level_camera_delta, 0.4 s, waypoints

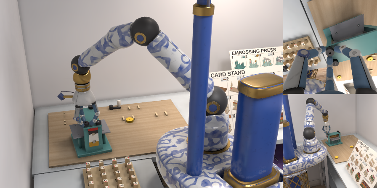R -236 768 1372, 0 100 1, 53 -1 85, 28, tips 0 -22 147, 18 11 147, -19 11 147. Base. Camera 935, 0 43 91, 100 1 0

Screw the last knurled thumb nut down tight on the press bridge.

R501500501500398499501t500500500i500500500m500501500 B500500500
